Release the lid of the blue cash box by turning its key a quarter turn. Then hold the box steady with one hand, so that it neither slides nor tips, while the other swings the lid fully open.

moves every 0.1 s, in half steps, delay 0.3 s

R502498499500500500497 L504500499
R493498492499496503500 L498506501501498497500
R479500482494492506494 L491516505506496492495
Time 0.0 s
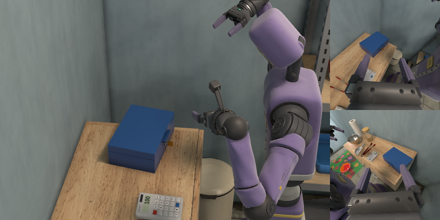C536 R549717656427540444441505580068e604750681 L531728556469539587595502532068e564758494

R463500472489486512500 L483528512508492487500
R452502463487482517497 L478540516511488482500
R441506456483482520500 L475546519512488479500
R436508452478484522497 L473548519512486477495
R433514450474488523500 L470550518513484477500
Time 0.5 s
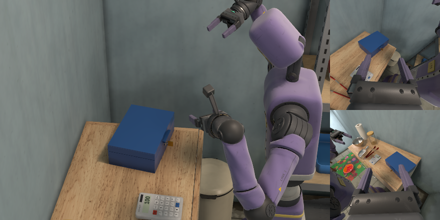C536 R541718650431530434433505574059e603751681 L527735559468537587592491538063e565763495

R432520453471494522497 L470550518513486477500
R430530453471500520500 L471550520513486477500
R431542455472506518500 L471550520513486477495
R436554460473514513500 L471550520513486475500
R441564462476522510495 L471552520513484475500
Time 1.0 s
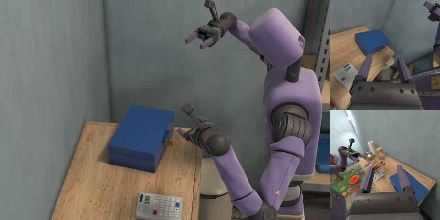C536 R523722638435503424425507565053e600753681 L519747565465533587583468546058e567770499

R448576464482526504500 L470552518512484477500
R460584467489526497497 L470550518512486477495
R471590469493528492500 L471550520513486477500
R481596475499528490497e477466514 L471550520513484477500
R494600483504530486500e478484503 L471552520513484477500
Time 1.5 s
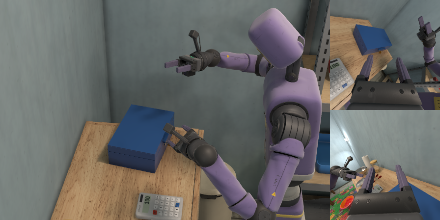C536 R506740628423482438436516575045e593764676 L510762571460531586566445550048e569778505

R503604484511530482497e481506494 L471552520513486477495
R514604485516526478500 L471550520513486475500
R521600487518524477497 L468550519513484475500
R528594489520520479500 L468550519513484477500
R535588491522518478497 L471552520512486477495
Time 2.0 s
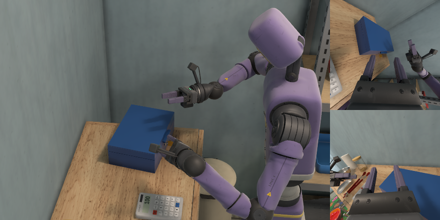C536 R503770622407496463463519591039e588763676 L501778577456529585542424549043e569785515

R536576495521516481500 L473548519512486477500
R535564497520512483497 L476540516510488480500
R531550498517508486500 L481532513508490485500
R523534499513506489500 L486524509507492489500
R515518499508504493500 L492512502504494492500
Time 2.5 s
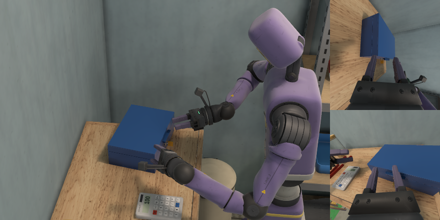C536 R511792620404518480481507598030e589768673 L493790583452530582520412543038e568788523

R506506498 L498504501501498497497
L502498499500500500497
L501498497500500500497
L501498497
hold
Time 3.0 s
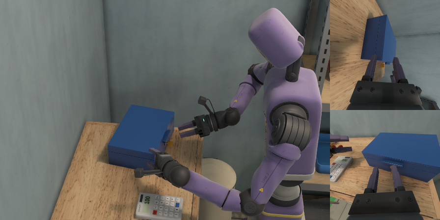C536 R515798620404526485485500599030e590771672 L490795585450530581512409540035e566789527

hold
hold
hold
R504498499 L503496497
hold
R503498497
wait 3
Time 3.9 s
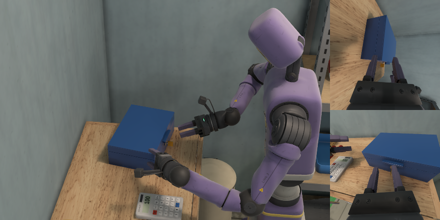C536 R515798620404526485485500599030e590771672 L490795584450530581511409541035e566789527

hold
L504498499
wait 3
R502504499501508502496 L502506499504500499500
R501512502500516506494 L504516501510500497500
R499522503501522508500 L504524501514500498500
R499526503501526510495 L505528503518500496500
R498528501500528513500 L505528503517500494500
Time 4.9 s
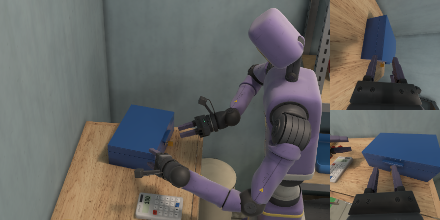C536 R515799620404525488487500599030e590772671 L490795584450529582511409540035e567789527

R497532503500530513500 L504528505517498494500
R491536505502530512500 L502530508517498494500
R485536507501528510496 L500532513517500494500
R479530507500520506500 L495528518515500495500
R473522509501512504500 L491520524514500498500
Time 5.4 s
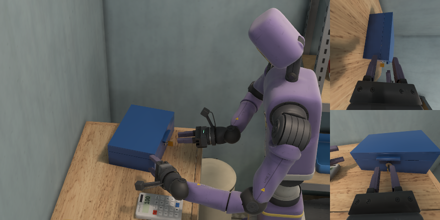C536 R513807621402514515515499599022e589786656 L491804586451517585506403523035e569791533

R479512507 L491512524
R487502504500500500482 L492506521502500499500
R494500502 L496500514
L500498506
hold
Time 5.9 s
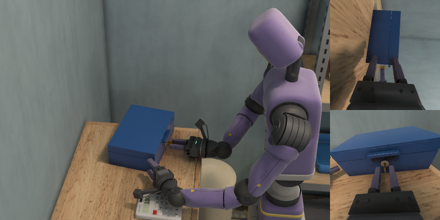C536 R507814623404509528528500596018e586789649 L488810591452509587504401512035e565791540

hold
R502500499510500497500
R502500499521498493500e489496504
R502500499527498491500 L502498499
R502500499527496491500
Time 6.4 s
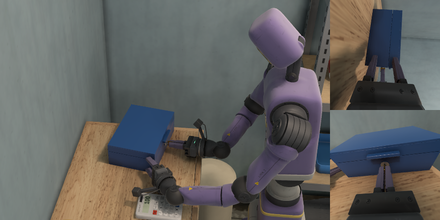C536 R506814623404508528528500596002e585789649 L487810593452509587503401512035e564790542

R502500499527496491500
R502500499530496490500
R502500499558494483500
R502500499586490474500
R502500499598488470500
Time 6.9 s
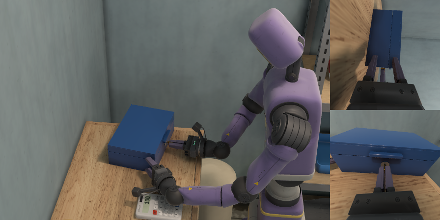C536 R506814623405509528526476594002e584788650 L487811593452509587503401512035e564790542

R502500499598488470500
R502500499596488471500
R500498500587488471500e478484511
R500498500563492480500 L503498503
R500498500530494488500 L504498505
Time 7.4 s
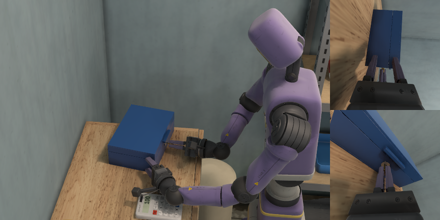C536 R506814623405508529505409542002e580786651 L487811593452509587503401512035e564790542

R502498499480498502500
R502498499438504516500 L505496503
R502498499421506522500
R502498499423508521500 L503498501500500500509
R502498499451506512500 L503496501
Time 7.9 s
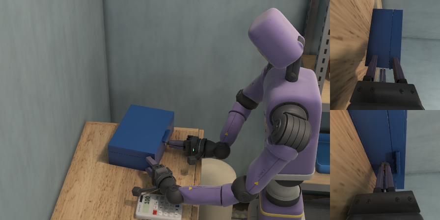C536 R506814623404508527497402519002e579785652 L487811593451509587503401512035e564790542

R502500499 L503492501500500500517
L504488501
L505488503500500500503
L504490501
L503492501
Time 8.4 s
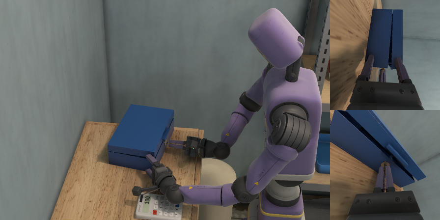C536 R506814623404507528512421560002e581787651 L487810594451509587503401512052e564790542

hold
L503494501
hold
hold
R501500497537496486500
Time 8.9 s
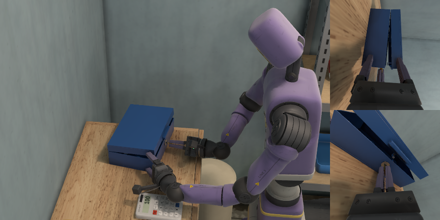C536 R506814623404507528512421560002e581787651 L488808594451509587503401512054e564790541

R501500497574492474500
R499498498582490473500
R499498498576490475500
R501500497547494483500
R501500497516496493500
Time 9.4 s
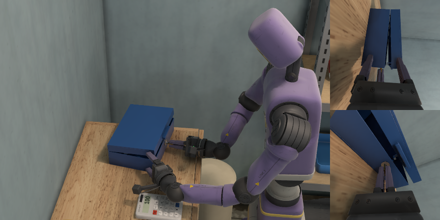C536 R506814623405508529503407536002e580786651 L488808594451509587503401512054e565790541

hold
hold
R501500497499498496514 L503500501500500500496
R501498497497496497513 L503500501500500500493
R511494496497496497500 L503502501
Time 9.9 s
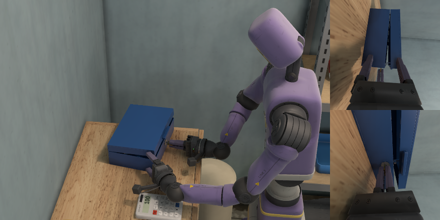C536 R506814623405507529493400501002e579785652 L488808594451509587503401512054e565790541

R523490499496494495506
R523484505494488489500e506478538 L503500503504500494500
R518478509491484484510 L501500504511500488500
R511472513487482481500 L501500504514500485500
R507470516487478479515 L501498502514500485500
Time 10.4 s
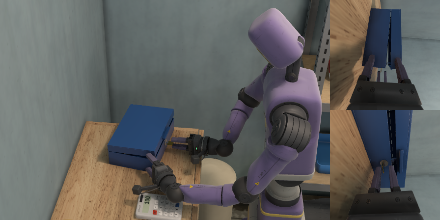C536 R509812623404512525489401504018e580784654 L488809594451509587502401511047e564790541

R502468518487478479500
R497470518487478479512
R492472515487478479500 L504498499500500500500
R488474514485478480500
R483478514485478480500
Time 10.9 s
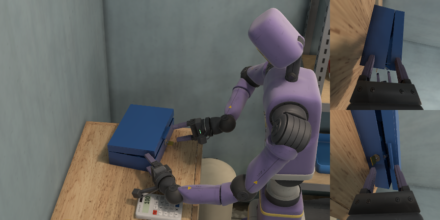C536 R511805627405532504468406512049e583772669 L487809595452505588492400501047e563790543

R479480513487478481500e489448518
R470490506489482485500e475460508
R466502500492490490500e465478497
R475506495496494495500e468490492
R485506494e476498491
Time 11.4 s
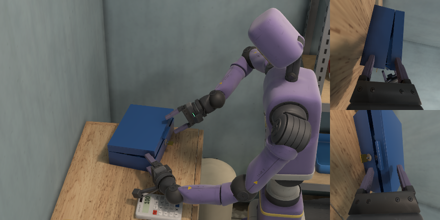C536 R506799631415548479448416516053e584756678 L487809595452505588492400501047e563790543

R494504496
hold
hold
R502498499
R502496499502500499496
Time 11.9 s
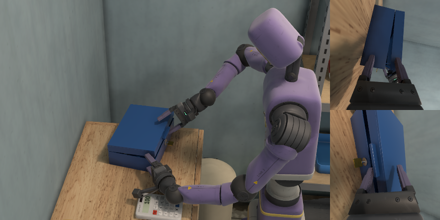C536 R500801631418551474445418516053e578753677 L487809595452505588492400501047e563790543

R502490499
R499482498501500502494
R499474498e492482502
R497468499501500504500e490478501 L504498499497500503495
R496470499e492482501 L504500501490500509500
R496474499501500504496e492484501 L504502501487500513489
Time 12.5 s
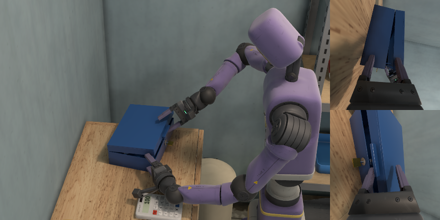C536 R500798631418551475445418515048e578752677 L487809595452505588492400501047e563790543

R496476499e494488500 L504502501486500515500
R494474500499500504497e494486500 L504502501483502514484
R488464502501502510500e492480501 L504502501477500512500
R480452504505500515496e489480499 L505502503468500512489e504502492
R473446507506500517500e486480496 L505504503466500511500
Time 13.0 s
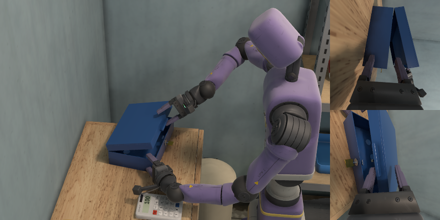C536 R499791631416549475447417515042e577747678 L488810595451510587502401512045e564790542

R469446508506500519493e484478495 L503502503467500509495
R465450509507500521500e484482495 L502502499478500505500
R461456511505500522494e480488492 L502506499
R459460511505500522500e477496488
R461466511507500521486
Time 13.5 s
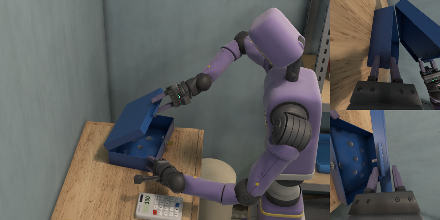C536 R491778633410537477460409511031e575741678 L488811596449529581511409540022e565790539

R463474510504502513500
R465478509
R463480510499500498500
R461482511498500492500e466474480
R453484511497502490500e462466474
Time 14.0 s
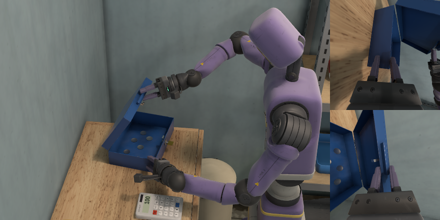C536 R479769637405524478474404507019e569739675 L488811596449530581512409541023e565790539

R447488513496502489500e456464468
R446492515496502487490
R444496516495502485500
R450502514496502487500
R458504512496502489500
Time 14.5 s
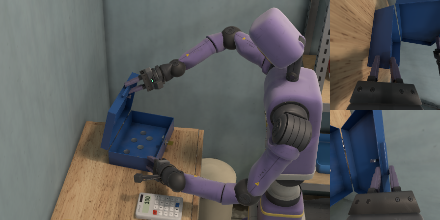C536 R465765641408533477464407510019e558730667 L488811596449530581512409541023e565790539

R465506509497502490500
R471506507498502492500
R477506507498502494500
R485506505498502494500
hold
